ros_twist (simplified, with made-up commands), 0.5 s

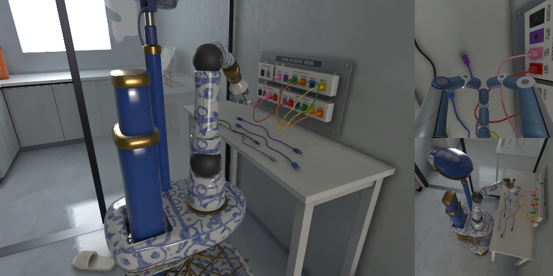R 422 337 109, 52 23 -82, 75 -59 31, 13, tips 0 -14 132, 13 7 133, -13 7 133. Base. Camera -255 -726 443, 37 84 -39, 91 -41 -1

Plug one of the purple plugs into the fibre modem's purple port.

twist: {linear: {x: -0.048, y: 0.000, z: -0.092}, angular: {x: -0.05, y: 0.07, z: 1.19}}
gripper: {position: 0.014}
thumb: {thumb_x: 0.000, thumb_y: 0.000, thumb_z: 0.000}
index: {index_x: 0.000, index_y: 0.000, index_z: 0.000}
middle: {middle_x: 0.000, middle_y: 0.000, middle_z: 0.000}
cmd_vel: {linear: {x: 0.000, y: 0.000}, angular: {z: 0.002}}
